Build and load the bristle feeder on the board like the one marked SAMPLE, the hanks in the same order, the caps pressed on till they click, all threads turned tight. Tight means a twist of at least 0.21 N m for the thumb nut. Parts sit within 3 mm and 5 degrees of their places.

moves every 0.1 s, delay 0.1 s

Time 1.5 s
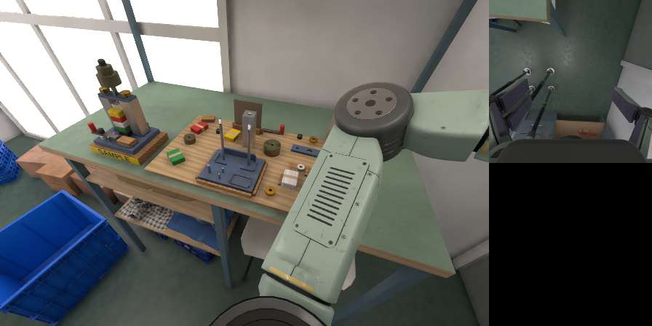C543 R613584254500600500596500473120e549543314 E516543

hold
R500498500
R500493500e500493500
R500489500e500488500
R500490500e500489500
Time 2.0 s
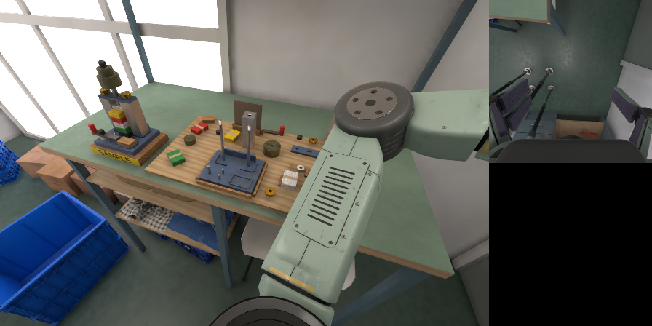C543 R613584254500600500596500473120e549543314 E516543

R500497500
hold
hold
hold
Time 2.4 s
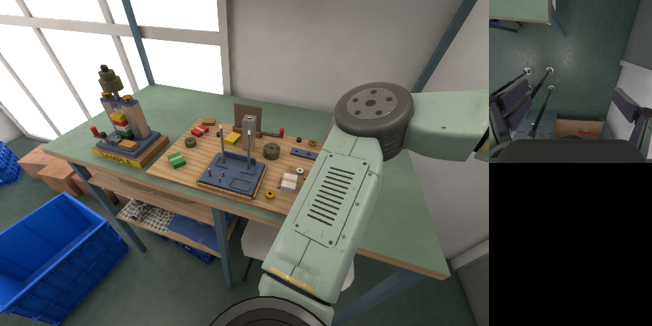C543 R613584254500600500596500473120e549543314 E516543

B501501502
B505507508
B512515517
B519523527
B525530535
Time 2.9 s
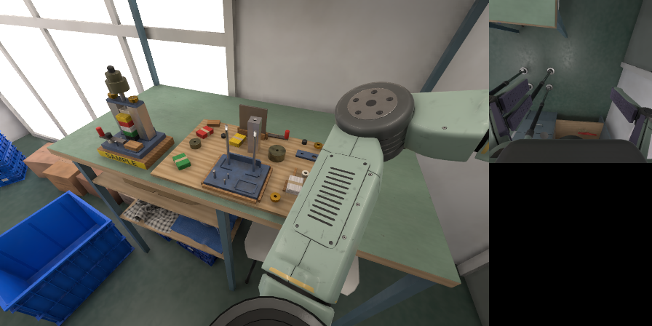C543 R613584254500600500596500473120e546543317 E516543

B528535540
B530538542
B529537542
B527534540
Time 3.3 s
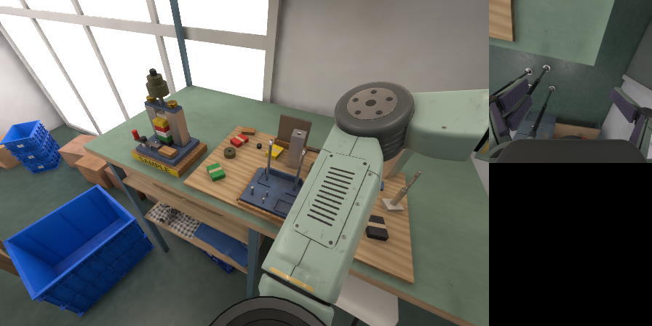C543 R613584254500600500596500473120e546543317 E516543

B524530535
B519523527
B512515518
B505507508
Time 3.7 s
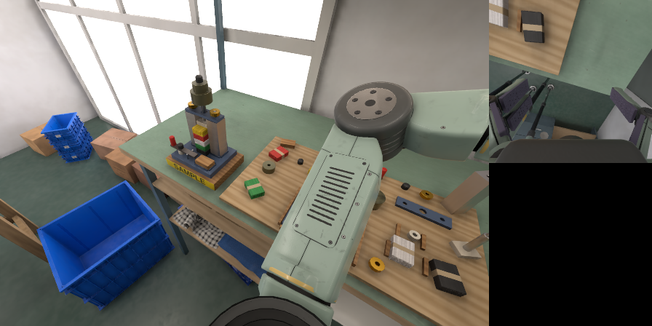C543 R614584254500600500596500473120e548543315 E516543

hold
hold
hold
hold
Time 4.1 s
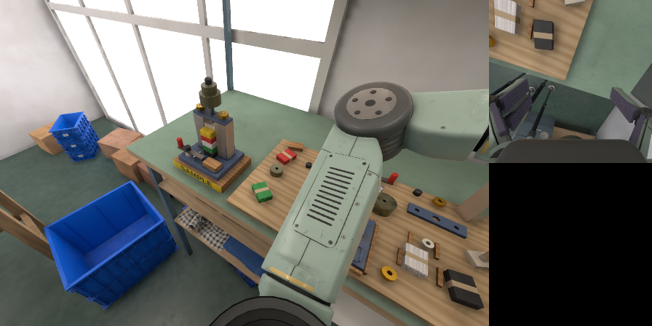C543 R613584254500600500596500473120e549543315 E516543

hold
hold
E499500
E484502
E455505
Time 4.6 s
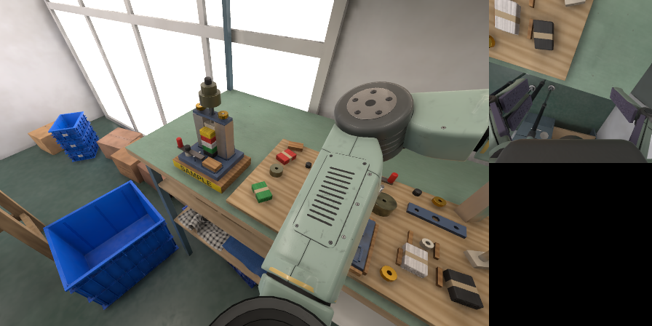C543 R613584256500600500597500475120e548543315 E515543

E423508
E400510
E396511
E412509
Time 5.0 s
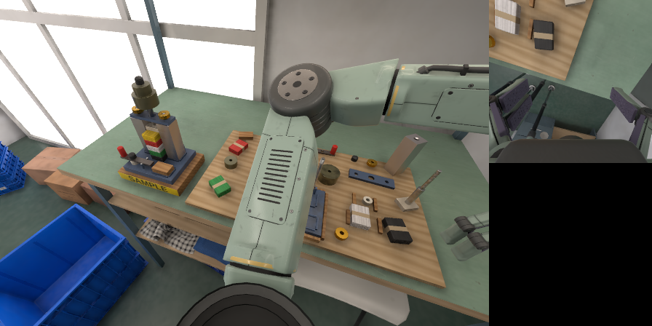C545 R595583294500600500599500511120e513542326 E494546

E443506
hold
hold
hold
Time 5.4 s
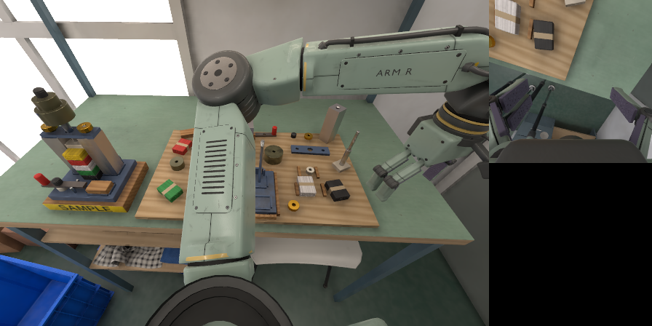C546 R581583311500600500595500530120e494541327 E483547

hold
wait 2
R492504504501501500460
R483508508502501501460
R476513513504502502460
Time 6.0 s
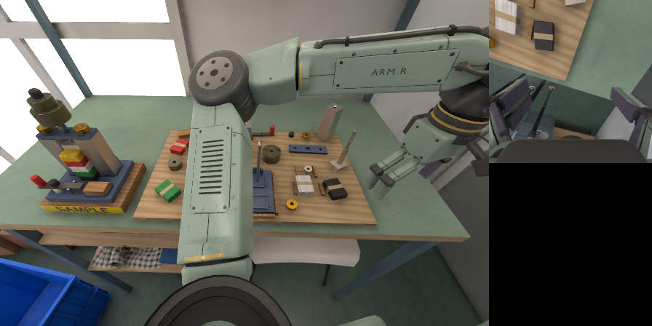C546 R578584313500600501596500530118e490542327 E483547

R472517516507504502460
R471519518508505502460
R473518517507504502460
R479515513505503502463
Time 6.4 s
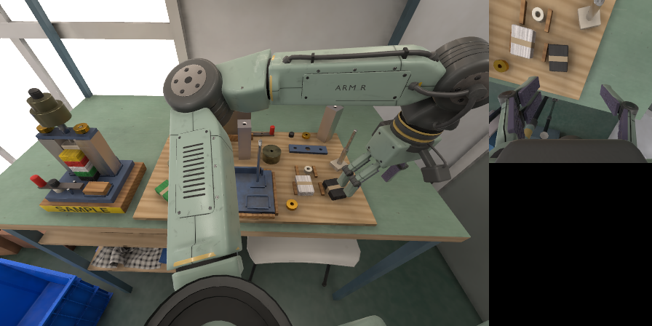C546 R566591320498599511597500524087e478546327 E483547

R485510509503502501500
R493505504
hold
R500500500
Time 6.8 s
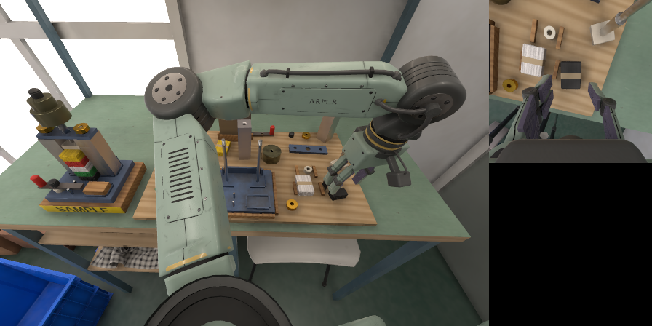C546 R561595323497599515598500522054e474548327 E483547

hold
R500501500
R501510500501500501500
R501520500e501504502
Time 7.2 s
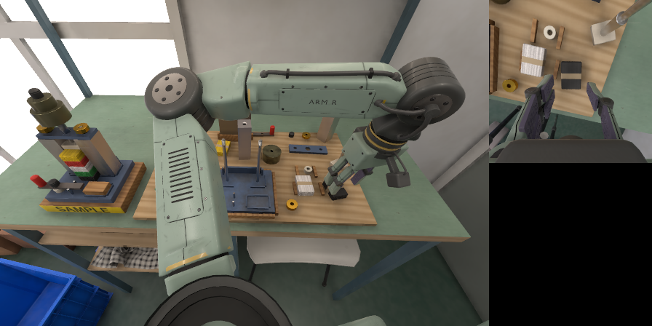C546 R561597323496599515598500522054e475548327 E483547

R501521500e500505502
R500516500
R500509500
hold
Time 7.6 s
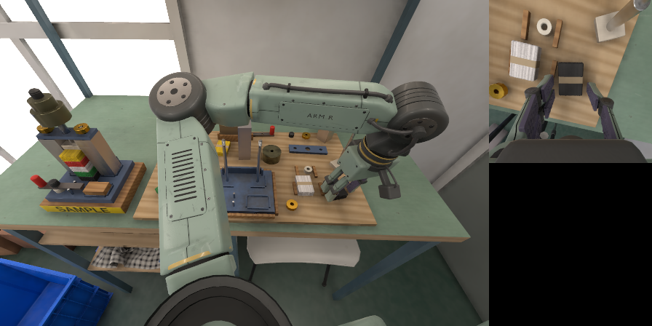C546 R561604323496599516598501522054e475550328 E483547

hold
R500500500500500500482
hold
hold
hold
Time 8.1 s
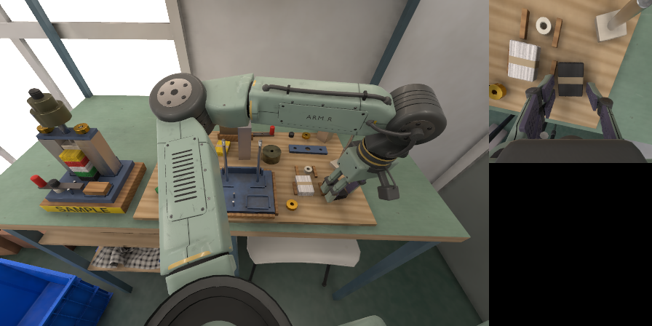C546 R561604323496599516598501522046e475550328 E483547

hold
hold
hold
hold
R500496500
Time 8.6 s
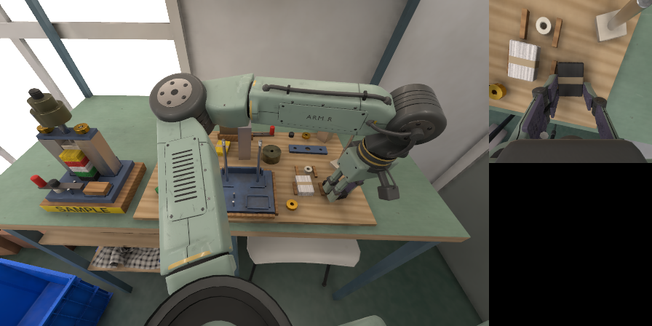C546 R561604323496599516598501522040e475550328 E483547

R499491500
R495485498
R489481495
R477481491500501500500
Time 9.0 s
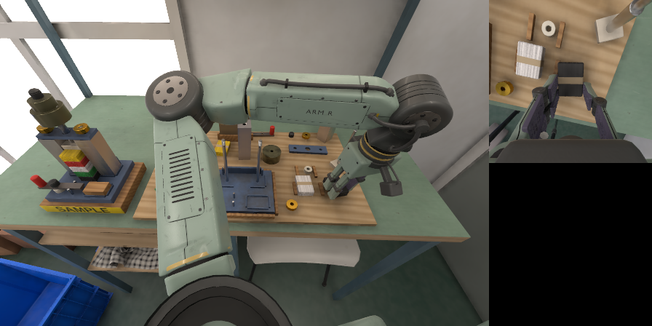C546 R559598322496599516598500522040e472548326 E483547

R466483487500504500500
R458487484500506500500
R454491484499508500500e453506480
R453495487499510501500e448499471
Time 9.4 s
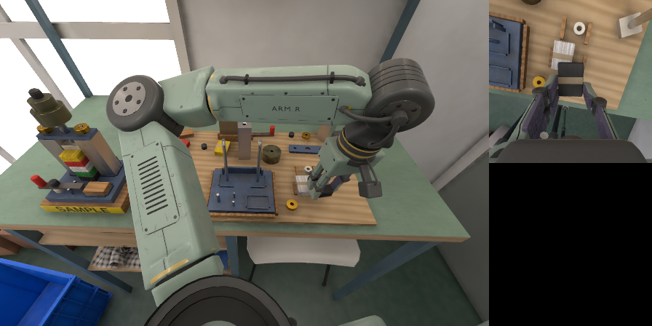C546 R542592315499599516599499513040e455549320 E483547

R451497490499510501500e447501465
R450499494499509501500e446502458
R450500499499508500500e447504451
R451498502e454506450
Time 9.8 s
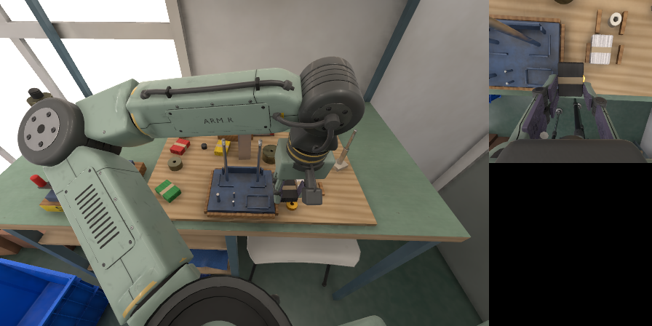C546 R520591313501599516600499499040e432550301 E483547

R453498503500502501500e460505449
R460500509e471503456
R467502516e480506468
R478504518e490501480
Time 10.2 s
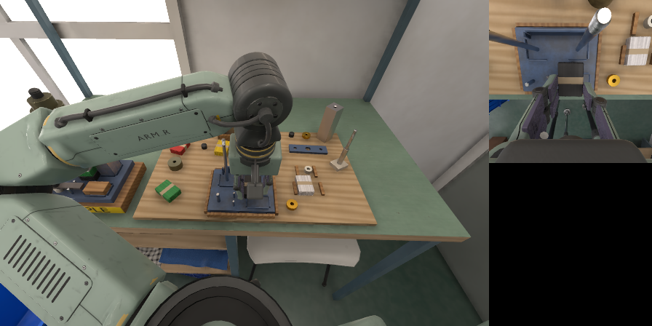C546 R502591317501599516600500497040e418553283 E483547

R488504516e496492486
R494502510e499491491
hold
hold
